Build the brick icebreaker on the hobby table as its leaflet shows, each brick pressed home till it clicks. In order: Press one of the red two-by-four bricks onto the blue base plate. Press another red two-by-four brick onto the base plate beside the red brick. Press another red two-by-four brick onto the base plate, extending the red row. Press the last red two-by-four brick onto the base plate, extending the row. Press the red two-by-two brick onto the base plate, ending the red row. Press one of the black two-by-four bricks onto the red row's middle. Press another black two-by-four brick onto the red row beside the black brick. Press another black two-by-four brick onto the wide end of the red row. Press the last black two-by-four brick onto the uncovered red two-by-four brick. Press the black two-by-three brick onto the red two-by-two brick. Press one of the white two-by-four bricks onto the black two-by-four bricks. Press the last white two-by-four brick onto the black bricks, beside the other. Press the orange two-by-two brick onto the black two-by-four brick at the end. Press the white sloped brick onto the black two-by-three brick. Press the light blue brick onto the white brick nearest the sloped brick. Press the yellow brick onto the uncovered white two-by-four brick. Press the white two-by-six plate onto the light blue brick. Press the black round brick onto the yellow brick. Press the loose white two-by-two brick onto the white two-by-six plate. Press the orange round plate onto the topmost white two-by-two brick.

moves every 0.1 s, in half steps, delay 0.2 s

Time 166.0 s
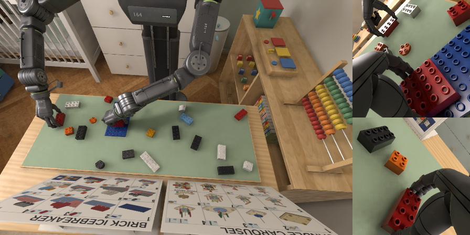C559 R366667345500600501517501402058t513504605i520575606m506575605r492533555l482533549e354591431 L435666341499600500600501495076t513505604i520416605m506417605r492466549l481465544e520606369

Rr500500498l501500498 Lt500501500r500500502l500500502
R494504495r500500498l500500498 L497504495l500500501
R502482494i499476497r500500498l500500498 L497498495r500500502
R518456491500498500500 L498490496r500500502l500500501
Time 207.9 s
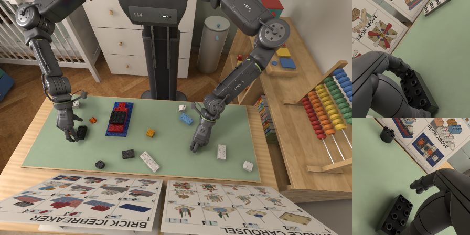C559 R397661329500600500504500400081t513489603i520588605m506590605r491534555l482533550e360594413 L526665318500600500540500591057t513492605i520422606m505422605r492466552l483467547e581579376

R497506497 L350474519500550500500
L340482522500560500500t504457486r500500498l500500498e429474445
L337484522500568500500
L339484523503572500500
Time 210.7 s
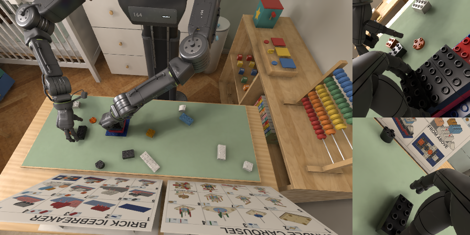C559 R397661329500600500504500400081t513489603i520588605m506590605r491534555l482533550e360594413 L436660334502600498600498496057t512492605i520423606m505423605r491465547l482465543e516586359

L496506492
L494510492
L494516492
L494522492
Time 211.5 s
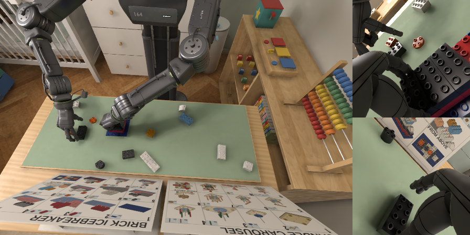C559 R397661329500600500504500400081t513489603i520588605m506590605r491534555l482533550e360594412 L437661334501600498600499496057t512494605i520424606m505424605r491465547l482465543e516588360

hold
hold
R495526493t500506502i500494501m500495500 L495516493t501476497i499510500m499511499
R495544493t500511502i500489501m500489500 L494510495500500500500t499500500i499500500m500501500
R495544493t500512501i500489500m500488500 L494508495t500501500i500499500m500499500
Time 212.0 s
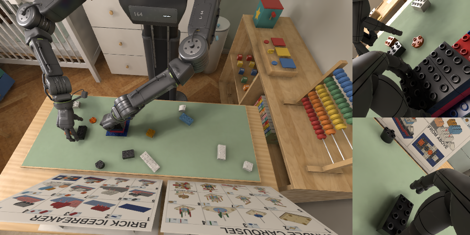C559 R397661329500600500504500400081t513489603i520588605m506589605r491534555l482533550e360595412 L437661334501600498600499496057t513494604i520424606m506424605r491464547l482465543e516588360

R497526495t500512500m500488500 L495506493t500501500i500498500m500498500
R498510496500498500500t500509499i500494499m500490500 Li500497500m500497500
Rt500497500i500502500m500495500 Lt500501500i500497500m500497500
Rt500508500i500497500 Lt500508499i500492499m500492500r500502502l500500501
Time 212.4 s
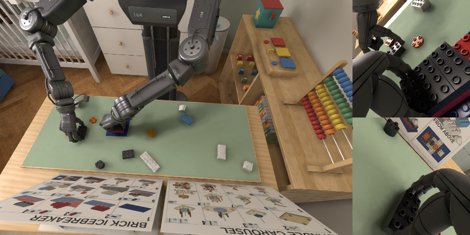C559 R396667328500600500504500400061t513502605i520576605m506576605r491534555l482533550e361597412 L436662334501600498600499496062t512498604i520423606m506423605r491464547l482465543e516588360

Rt501527498i499489500m499490498r500500498l501500498 Lt500511499i500492499m500490500r500502503l501502503
Rt502544491i499480498m499483496 Lt500507500i500495500m500494500r500501505l500502504
Rt503545489i498478498m499479495r500500497 Li500498500m500499500r500500504l500501502
Rt503545488i498476497m500477495l501500498 Lt500498501i500501501m500503501r500500502l500500501
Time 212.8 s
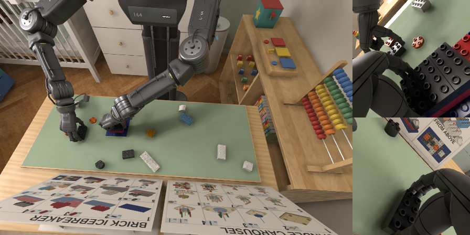C559 R397667328500600500505500400058t513504605i520575605m505575605r491534554l482533549e361597412 L436661334501600498600499496079t512506604i520414605m506414605r491466550l482466545e516588360

Rr500500498 Li500502500r500500502l501500501
R498506496i499476497r500500498l500500498 Li500503500
Rt503544488r500500498l500500498 Lr500500502l500500501
Rt503542489i499477497m499478495r500500498 Lr500500502l500500501
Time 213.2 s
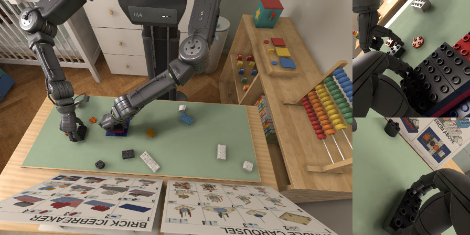C559 R397667328500600500505500400057t513505605i519574605m505574605r492534552l483533547e361597412 L436661334501600498600499496078t512506604i520414605m506415605r491466553l482467547e516588360

R497506497t504540490i498479497m499479495r500500498l500501498 Ll500500501
Rt503534494i498483499m499483497r500501498 Ll500500501
Rt503529495i499485499m500485497 Ll500500501
Rt503540491i499479498m500480496r500501499l500501499 L497502495l501500501
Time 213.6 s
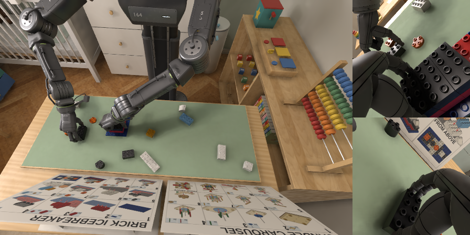C559 R397667328500600500505500400057t512504605i520574605m505574605r492534549l482534544e362597412 L436661334501600498600499496076t512505604i520417605m506416606r491466555l482467549e516588360

Rt504544488i499477497m500478495r500501499 L497496495
Ri498476497m499477495l500501499 L498478493e526462482
Rt504545488r500501499 L501452490
L510442472500486500500
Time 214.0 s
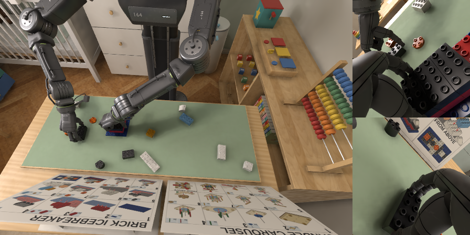C559 R397667328500600500505500400057t513504605i520574605m506574605r492535548l482535543e362597412 L436660334501600498600499496076t512505604i520417605m506416606r491466555l482467550e517587360

Rr500501499 L524452450501462498500
L536476433501436498500e541432480
L536500433502418501500e540450487
R503492503500498500500 L531516442502408501500e539484494
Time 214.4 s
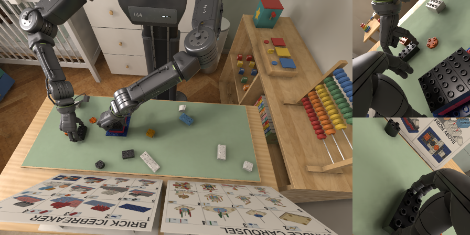C559 R397667328500600500505500400057t513504605i519574605m505574605r492536547l482535543e362597412 L439651329501600498600499510076t512505604i520417605m506416606r491466555l482467550e520579357

R515472510500492500500 L524522450502404501500e534510500
R535454524500474500500 L521524450500402503500e526526504
R559450542501446498500 L521524450499400502500e513532506
R574456555501422498500 L523528451499400502500e501534508
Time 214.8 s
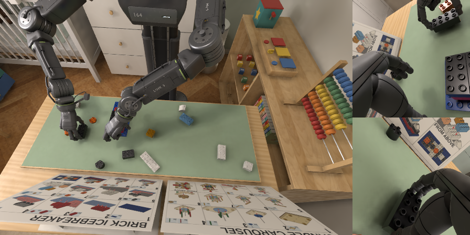C559 R399663330500600500510500401057t513504605i519574605m505574605r492536547l482535543e360595413 L446653319502600501576498565076t512505604i520417605m506416606r491466555l482467550e523577356

R579464559501408498500 L523530451497400500500e485534511
R573472556501404498500 L523530451497402500500e474532512
R570476554501402498500 L524532450497406500500e469540518
R571476552501400498500 L523530451498420499500e471546522
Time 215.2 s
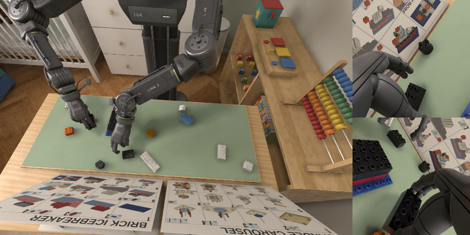C559 R411656339499600500550500414057t513504605i519574605m505574605r492536547l482535543e357589414 L450657312500600501533499594076t512505604i520417605m506416606r491466555l482467550e520582357

R574474552501400498500t503545487 L521530457498438499500e476542522
R580478557503404497500 L514524468500458497500e486530517
R583484563503408497500 L506518481
R574502555503426497500
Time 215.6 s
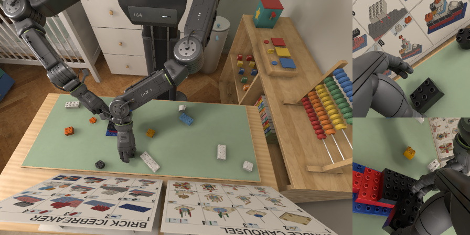C559 R426650350499600499593501463057t513504605i519574605m505574605r492536547l482535543e357586410 L455661304499600500485500599076t512505604i520417605m506416606r491466555l482467550e510591363

R550524537501452498500 L497508495500498500500
R526534519
hold
hold
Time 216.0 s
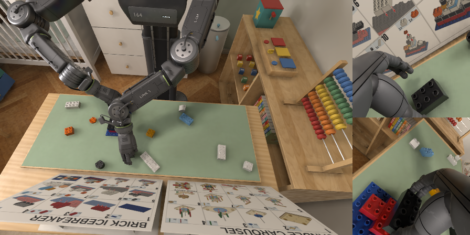C559 R437652358500600500600500496057t513505605i519574605m505574605r492536547l482535543e361590405 L455662304499600500481500598076t512505604i520417605m506416606r491466555l482467550e509593364

Rt502544488
hold
hold
R498528496503498500500
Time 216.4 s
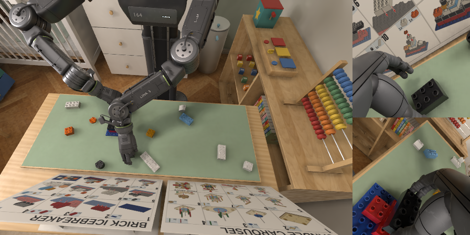C559 R437653358500600500600500496057t513504605i519574605m505574605r492536547l482535543e361590405 L455661304499600500481500598076t512505604i520417605m506416606r491466555l482467550e509593364

R500546494
R498546490
R496530489
R493516489
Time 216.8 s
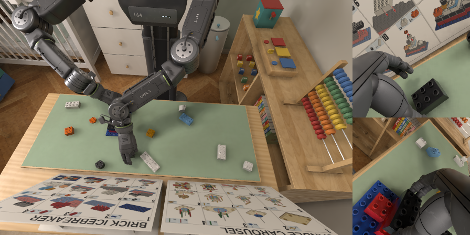C559 R437658358500600501600500497057t512504605i519574605m505574605r492536547l482535543e363593404 L455662304499600500481500598076t512505604i520417605m506416606r491466555l482467550e509593364

R495510493
R498508496
R503508497
R504508495
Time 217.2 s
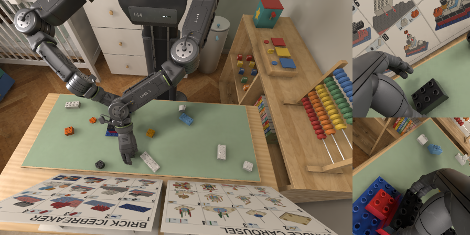C559 R437660357500600501600500497057t512504605i519574605m505574605r492536547l482535543e364594404 L455661304499600500481500598076t512505604i520417605m506416606r491466555l482467550e509593364

hold
R498506499 L497506495
R496508499
R494516500
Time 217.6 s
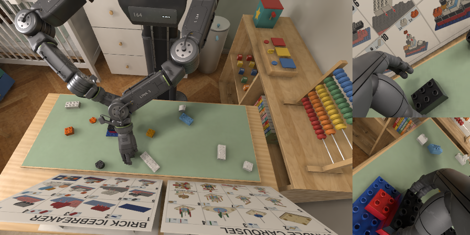C559 R438660357500600501600500497057t512504605i519574605m505574605r492536547l482535543e364594403 L455662304499600500481500598076t512505604i520417605m506416606r491466555l482467550e509593364

R494522500
R496528499
R496532499
R496532499t504545487i499477497
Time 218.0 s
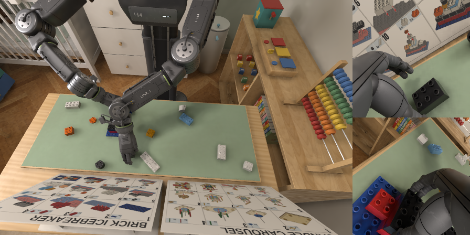C559 R438661357500600501600500497057t512504605i519574605m504574605r492536547l482535543e364594403 L456661304499600500481500598076t512505604i520417605m506416606r491466555l482467550e509593364

hold
hold
hold
R496516499t502525498i500489500m500489499 L491528489t500494500i500506500m500504499
R496508499t500501500i500500501m500500501 L489544488501498498500t500489500i500512500m500510499e502526513
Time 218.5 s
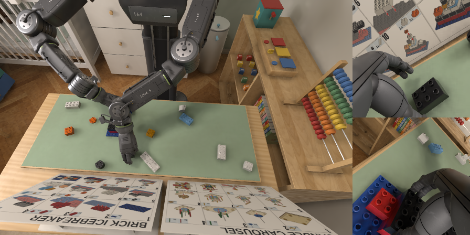C559 R438661357500600500600500497057t512504604i519573605m504573605r492536547l482535543e365595403 L456661304499600500481500598076t512505604i520417605m506416606r491466555l482467550e509593364

R496506499500500500500t500499500i500501500m500501500 L491544489t500489500i500512500m500511500e504530514
R496506499t500499500i500501500m500501500 L492528491t500489500i500512500m500512500e516520506
Rt500499500i500501500m500501500 Lt500489500i500512500m500512500e525508498
Rt500498500i500502500m500502500 Lt500489500i500512500m500512500
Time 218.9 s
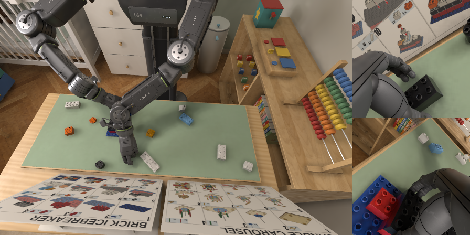C559 R438661357500600501600500497061t512501604i519575605m504575605r492536547l482535543e364595403 L455667303500600501481499598055t512495605i520429605m506426605r491466555l482467550e505596367

Rt501492499i500508500m500508500r500500502l500498502 Lt500490500i500512500m500512500
Rt501490499i500512499m501513500r500499503l501498503 Lt500490500i500505500m500511500
Rt501489499r500498506l501498505 Lt500497500i500501500m500505500
Rt501494499i500505499 Lt501496499i500504499
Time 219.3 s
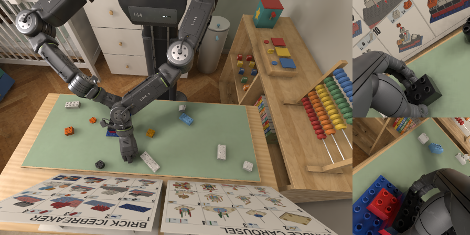C559 R438661357500600500600500497076t512494604i519584605m505583605r492536549l482534544e364595404 L455667303500600500481500598028t512483605i520442606m506441606r491466555l482467550e505597368

Rt500498500r500500503 Lt502485496i499510498m499506497r500500498l500500499
Rr500500502l500500501 Lt503475492i498514496m499511495l500500498
Rl500500502 Lt503471490i498515495m499513494r500500497
Rr500500502 Lt503471490i498516495m499514495l501500498
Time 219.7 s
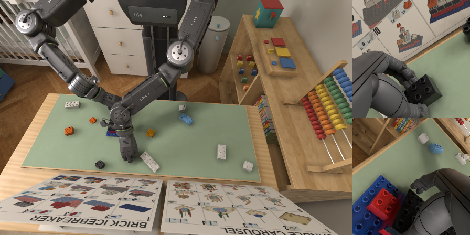C559 R438661357500600500600500497081t512489603i519589604m505589605r492534553l482533548e364595404 L455667303500600500481500598026t513482605i520443606m505443605r492466554l482467549e505597368

Lr500500498l501500498
R497500497r500500501 Lr500500498
R497494497 Lr500500498l500500498
R490478497 L495490496
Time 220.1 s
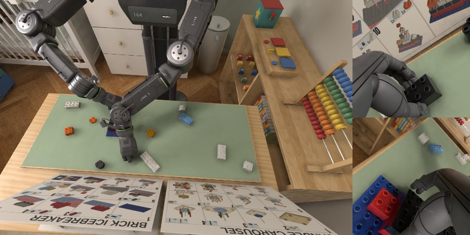C559 R438661357500600500600500497081t512489603i519589604m505589605r492534555l482533550e364595404 L455667303500600500481500598026t513482605i520443605m505443605r492466552l483467546e505597368

R477458499 L495460503r500500498l500500498
R445454503500498500500 L489434525500514500500
R402470511500496500500 L479422561500536500500e613466457
R364496518502492501500 L471434593501564498500t502471490r500499498l500499499
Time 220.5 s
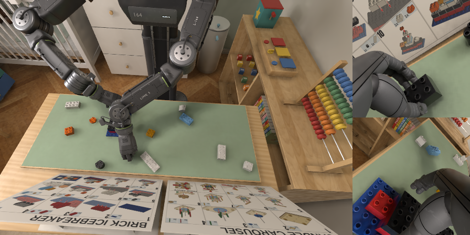C559 R434655358500600500600500497081t512489603i519589604m505589605r492534555l482533550e361591406 L454661305500600500482500598026t513482605i520443606m505443605r492466549l482467544e510595365

R344516520502490501500 L466458611501584498500
R338528520502488501500 L466482611503596500500
R337534519500486500500e475462547 L467496603503600500500e583480489
R340534519500486500500 L468502599503602500500e569474490
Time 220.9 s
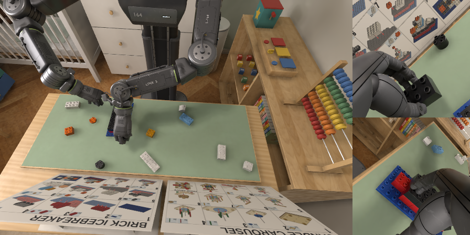C559 R413654361500600500600500501081t512489603i519589604m505589605r492534555l482533550e356585414 L450652320500600499519501598026t512481605i520443605m505443605r492465548l482466543e522592360

R345534518500488500500 L470504598503604500500e556468490
R365530517502492501500 L470504598503604500500e539464488
R393524512502494501500 L468504599503604500500
R430518506 L467504603503600500500
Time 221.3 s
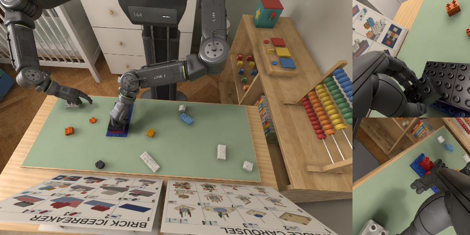C559 R384660365501600500600499509081t512489603i519589604m505589605r492534555l482533550e352581421 L445651340501600499577500564026t512481605i520443605m505443605r492465548l482466543e532587358

R463512500 L465504609503596500500
L467510601502580501500
R494506498 L474518577502558501500e481476494
L481522550503534500500e488490498
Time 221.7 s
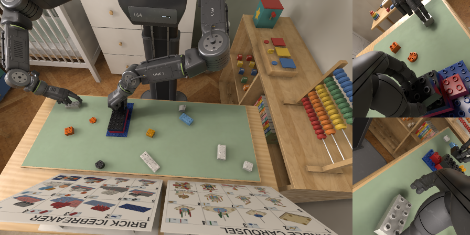C559 R375661367501600500599499511081t512489603i519589604m505589605r492534555l482533550e352581421 L440651357501600499598499518026t512481605i520443605m505443605r492465548l482466543e531581357

L491516523
hold
hold
hold
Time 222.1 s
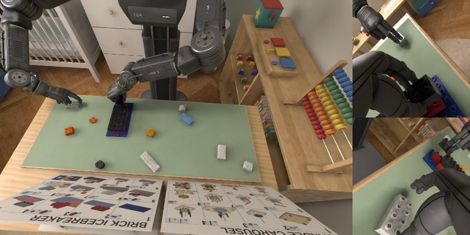C559 R375661367500600500599500511081t512489603i519589604m505589605r492534555l482533550e352581421 L438653366501600500600499497026t512481605i520443605m505443605r492465548l482466543e525579356

L494504498502498501500
L493508499503494503500
L493524499
L495540496
L495540490
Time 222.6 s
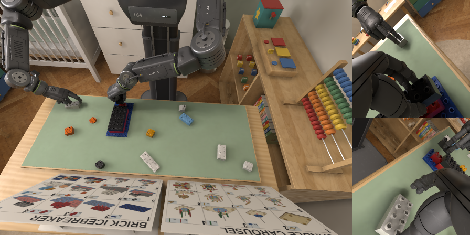C559 R375661367500600500599500511081t512489603i519589604m505589605r492534555l482533550e352581421 L437654367499600501600501499026t512481605i520443605m505443605r492465548l482466543e525581357

L493528489
L493516489
L495510493
L501508493
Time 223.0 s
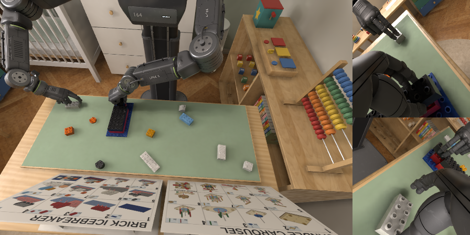C559 R375661367500600500599500511081t512489603i519589604m505589605r492534555l482533550e352581421 L437659366499600501600501500026t512481605i520443605m505443605r492465548l482466543e524584357

L504506493
L505506494
hold
L500508497i497517494m500514494r500499499l500499500
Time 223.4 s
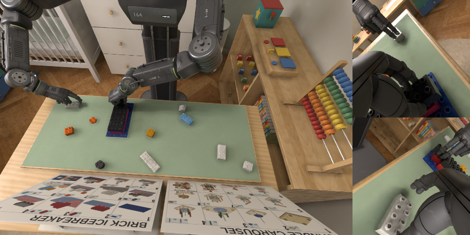C559 R375661367500600500599500511081t512489603i519589604m505589605r492534555l482533550e352581421 L437660365499600501600501500025t512481605i520443606m505443605r492465548l482466543e525584357

L494510498
L494514498
L494518498
R495506496 L495522496
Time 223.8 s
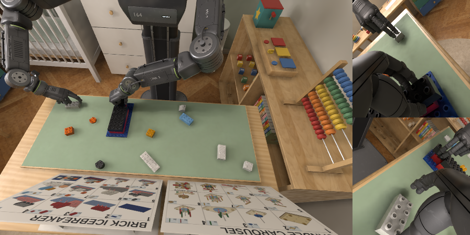C559 R375661367500600500599500511081t512489603i519589604m505589605r492534555l482533550e352581421 L438660366499600501600501500025t511482605i519444605m505443605r492465547l482465543e525584357

R495506496500500500500 L495522496
L495520496t504471490i499515495m500512495
hold
hold
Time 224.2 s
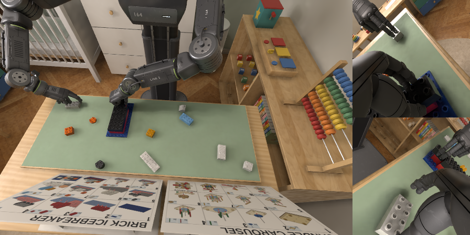C559 R375661367500600500599500511081t512489603i519589604m505589605r492534555l482533550e353581421 L437661366499600501600501500025t511483604i519445605m505444604r492464547l482465543e524585358

R495526496t500503501i501494501m500497500 L495512496t503477494i499511497m499509497
R494544498t500508501i501489501m500491500 L495508496t501492499i499504499m500503499
R497544497t500512501i500486500m500488500 L495506496t500501500i500499500m500499500
R495526496t500511501i500488500m500488500 Lt500501500i500498500m500499500
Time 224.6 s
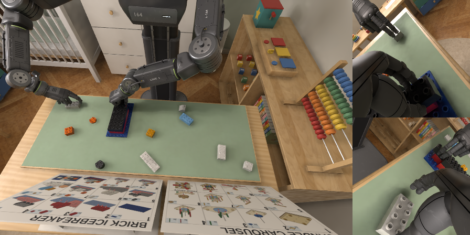C559 R375664367500600500599500511080t512492604i520583605m505586605r492534555l482533550e353583420 L437661366499600501600501500026t511483604i519445605m505444604r492464547l482465543e524585358

Rt500512500i500495500m500489500 Lt500501500i500498500m500498500
Rt501500500i500499500m500495500 Lt500501500i500497500m500497500
Rt501500500m500499500 Lt500504499i500494500m500494500r500500501l500500501
Rt501517500i499490500m500493499r500500499l500500499 Lt501508499i500488500m500489500r500502503l500501503
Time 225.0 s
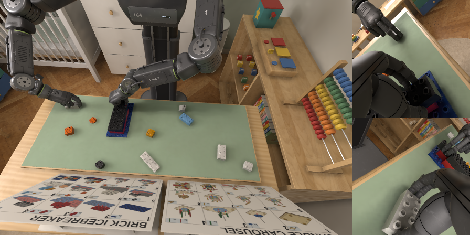C559 R375667367500600500599500511060t512501604i520574605m505574605r492534555l482533550e354584419 L437661366499600501600501500031t511486605i519443605m505442604r492464547l482465543e524585358

Rt501535496i499483499m500485497r500500497l500500498 L497504495500500500500t501512500i500484500m500484501r500501505
Rt503547489i498477497m499479495 Lt501514500i500482500m500482501r500501503l501501504
Rl501500498 Lt501515500i500482500m500481501r500500502l500500503
Ri498475497m499478495r500500498l501501498 Lt501513499m500485500r500500502
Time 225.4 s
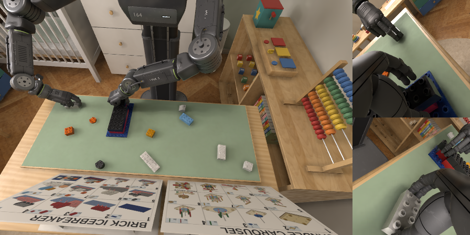C559 R375667367500600500599500511058t512503605i520573605m505573605r492534553l482533548e354584420 L437661365499600501600501500059t512498604i519425605m506425605r492466551l482466546e524585358

Ri499475496r500500498 Li500493499
Rr500500498l500500498 Li500497499r500500502l500500501
R495504496 Lr500500503l501501502
R502484494r499500498l500500498 L495498496
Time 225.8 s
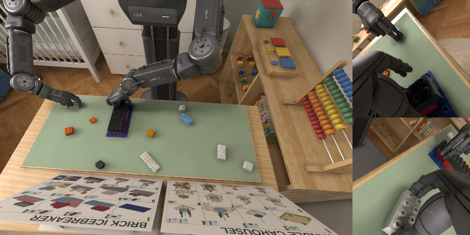C559 R375667367500600500599500511057t512503605i520573605m505573605r492534551l483533546e354584420 L437661365499600501600501500080t513510603i519413605m506411605r492466553l481466548e524585358

R513460490 L498490496
R547446479500502500500 L506468492
R581446469500504500500t503545488r500501498l500501499 L521450484500498500500
R612458458500506500500 L558452465500490500500e583456489
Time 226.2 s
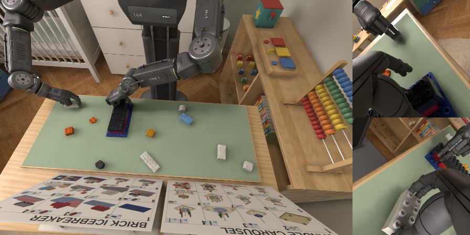C559 R378661366500600500599500511057t512503605i520573605m505573605r491534549l482533544e353582421 L437659365499600501600501500080t513511603i519413605m506411605r492466556l482467550e525584357

R628472451501508498500 L595466447500480500500
R633482448500510497500e515514460 L625490433501468498500
R635486446500512497500e521518450 L636504429501460498500
R635488449498512499500e528520442 L640514428501454498500
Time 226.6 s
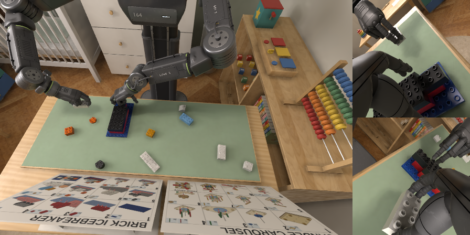C559 R399654358499600500600501506057t512503605i520573605m505573605r492535548l482534543e354583416 L452652358498600500599501511080t513511603i519413605m506411605r492466556l482467550e540578356

R634490451498510499500 L640518428501450498500
R627492453498508499500 L640520428501446498500
R617496455498508499500 L640520428500444497500
R591506464 L640520428500442497500
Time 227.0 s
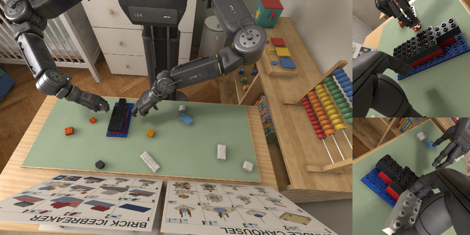C559 R420652351500600500600500500057t512503605i520573605m505573605r492535548l482534543e359587407 L473653347498600501594501535080t513511603i519413605m506411605r492466556l482467550e558579361

R563514475 L640520428500440497500e597504572
R531516485501502498500 L640518428500440497500e587500571
L640518428498440499500e575496566
L642518426498442499500
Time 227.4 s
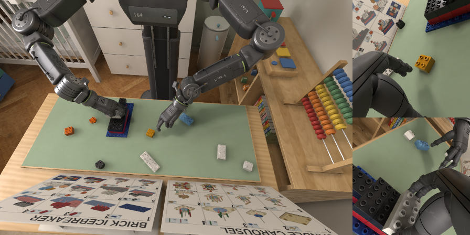C559 R437653345500600500600500497057t512503605i520573605m505573605r492535548l482534543e367592397 L502656333499600500572500569080t513511603i519413605m506411605r492466556l482467550e578581374

L642518426500444500500
L642518426501446498500
L640518428501450498500
L635518431500456497500
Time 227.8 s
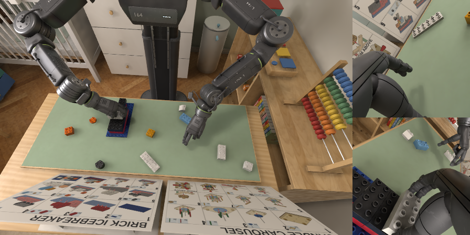C559 R437653345500600500600500497057t512503605i520573605m505573605r492535548l482534543e367593397 L523659322499600500548501588080t513511603i519413605m506411605r492466556l482467550e585581380

L627516434498462499500e520488520
L602514445498472499500
L577510458498482499500
L543506474500490497500
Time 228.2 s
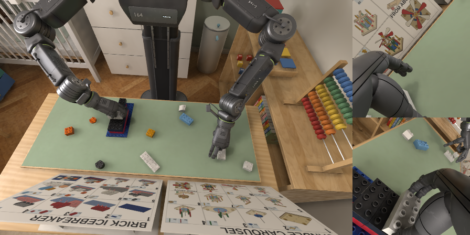C559 R437653345500600500600500497057t512503605i520573605m505573605r492535548l482534543e367593397 L549661309499600500522500598080t513511603i519413605m506411605r492466556l482467550e588579383

L520504486
hold
L498502496500500500500
L497502497
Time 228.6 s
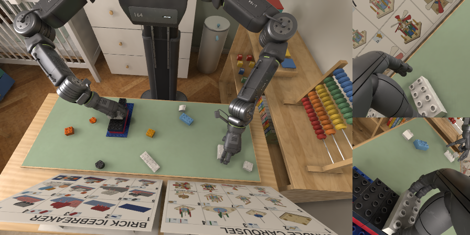C559 R437653345500600500600500497057t512503605i520573605m505573605r492535548l482534543e367593397 L555662306500600500517500598080t513511603i519413605m506411605r492466556l482467550e588579383

hold
R497506497
R500510497503502500500
R501516498506502500500
R503516497
